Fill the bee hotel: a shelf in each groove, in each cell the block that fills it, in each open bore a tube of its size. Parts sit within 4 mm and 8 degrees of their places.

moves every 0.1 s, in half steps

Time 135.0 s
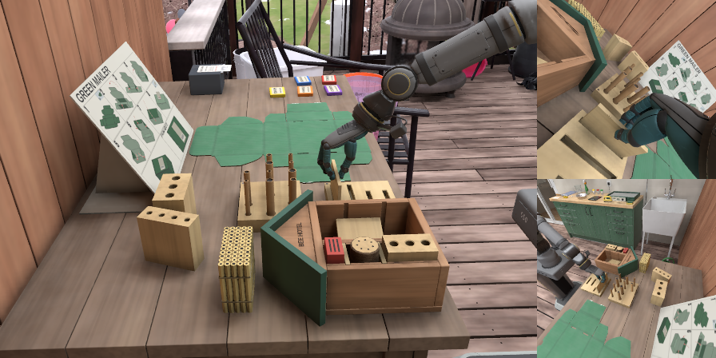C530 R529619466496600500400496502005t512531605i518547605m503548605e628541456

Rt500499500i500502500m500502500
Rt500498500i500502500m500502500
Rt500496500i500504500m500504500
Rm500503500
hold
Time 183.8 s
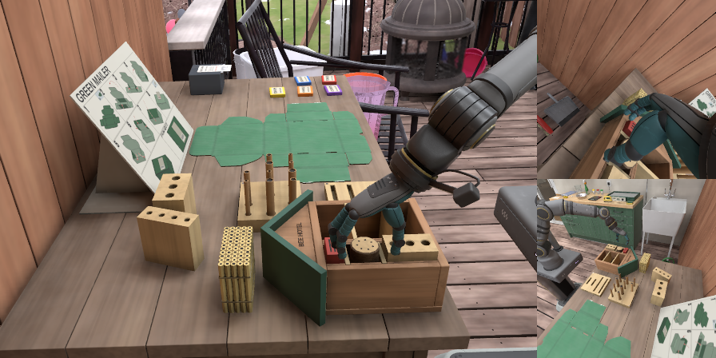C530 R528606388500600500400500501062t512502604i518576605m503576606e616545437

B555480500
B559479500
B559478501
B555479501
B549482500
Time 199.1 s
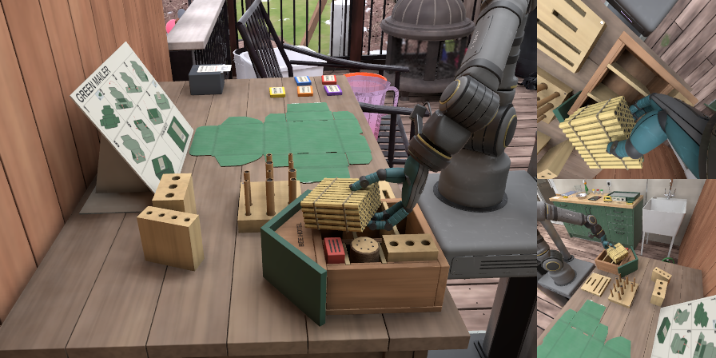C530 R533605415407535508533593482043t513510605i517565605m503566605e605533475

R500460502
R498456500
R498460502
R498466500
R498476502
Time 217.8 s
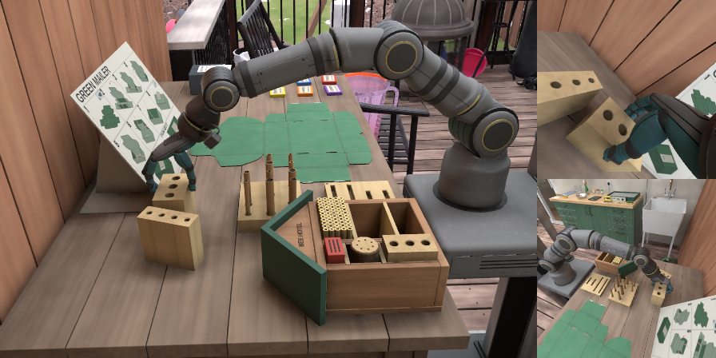C530 R449616452500600500400500501060t513503605i518576606m503574605e552557466

Rt500503500i500496500m500495500
Rt500503500i500496500m500501500
Rt500499500i500496500m500501500
Rt500504500i500498500m500498500
Rt500515499i500491499m500493499
Rt501526497i500485499m500490499
Rt502527496i499483498m500490498
Rt502528495i499481497m501488498
Rt502528495
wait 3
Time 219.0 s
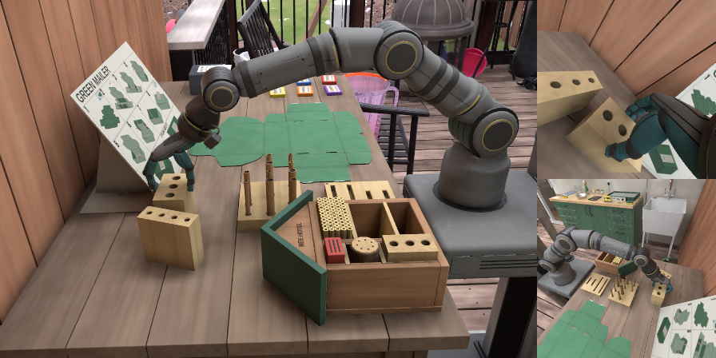C530 R449616452500600500400500501052t513506605i517571605m504571605e552557466

R504470499
R510440496
R527404492
R546388484
R569388479
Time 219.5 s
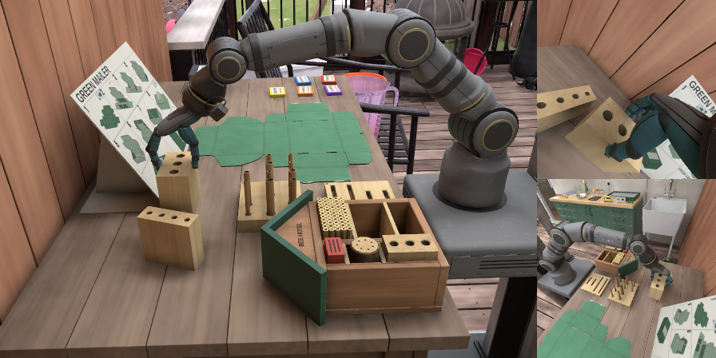C530 R454600450499600500400499501052t513506605i517571605m504571605e557552466

R589400471500498500500
R602418467
R611432462
R615448461
R619460460
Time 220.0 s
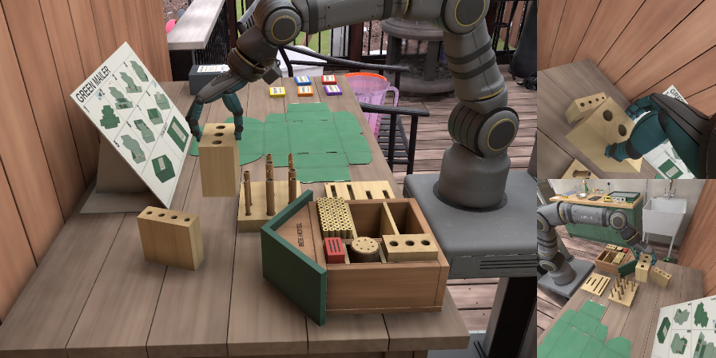C530 R477584442499600500400499501052t513506605i517571605m504571605e577538466

R621470460
R623478458500498498500
R623484458
R623490458
R623496458
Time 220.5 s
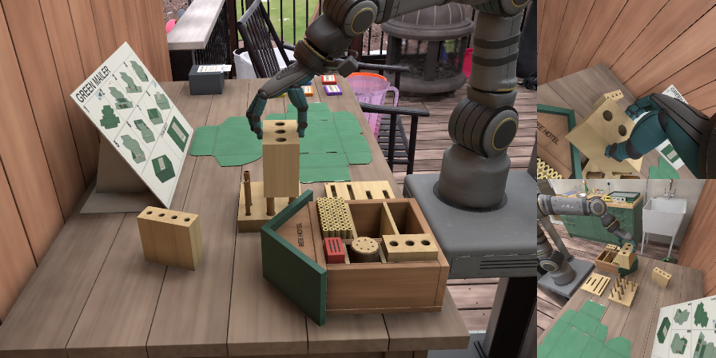C530 R504581433499600500400499500052t513506605i517571605m504571605e598533472

R623500458
R623506458
R623510460
R617518461500498498500
R606526465
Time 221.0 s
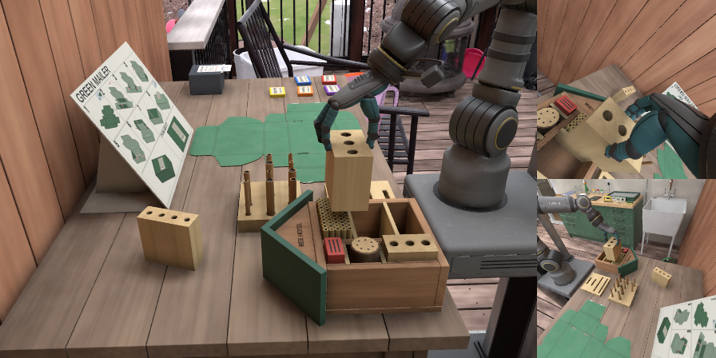C530 R530583423499600500400499499052t513506605i517571605m504571605e613534479

R577540473
R544548485
R519536495
R506518499
hold
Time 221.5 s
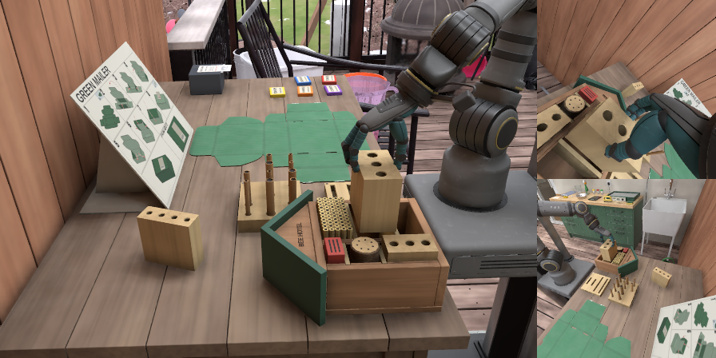C530 R539590420499600500400499499052t513506605i517571605m504571605e618535481

hold
hold
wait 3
R496498503
hold
hold
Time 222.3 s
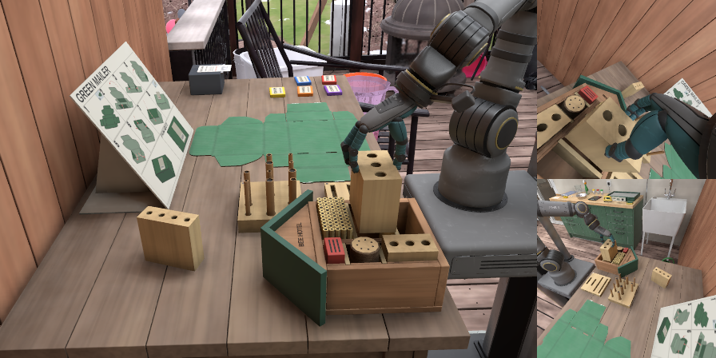C530 R538590420500600500400500499052t513506605i517571605m504571605e617535481

hold
R498506500502500498500
R496514501504500497500
R496520501
R498520502
R500514502
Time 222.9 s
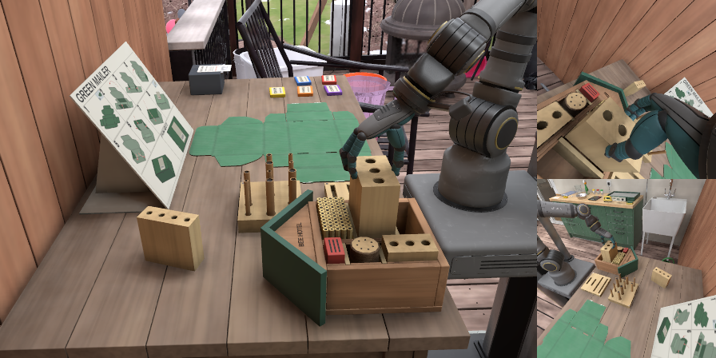C530 R538593420501600501400501499052t513506605i517571605m504571605e616534480

hold
hold
hold
R498524500
R496550501502500500500
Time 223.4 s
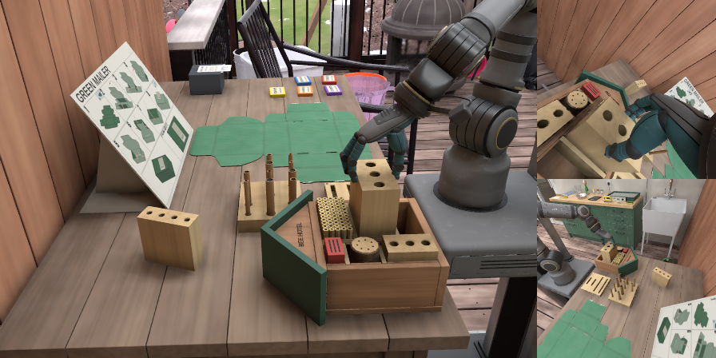C530 R538595420501600501400501499052t513506605i517571605m504571605e616534480

R496574503
R498578502
R500566502
R500548502t501522497i500486499m499492499
R500524502t500507500i500495500m500497500
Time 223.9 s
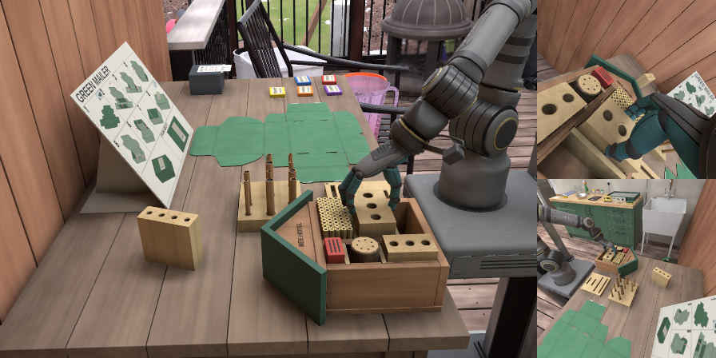C530 R538610420501600503400501499052t513506605i518571605m504571605e612533476

R502510502500502500500t500499500i500501500m500501500
Rt500499500i500501500m501501500
R500498502t500499500i500502500m500502500
R498490502t500499500i500502500m500503500
R498484502t500496500i500506500m500506500
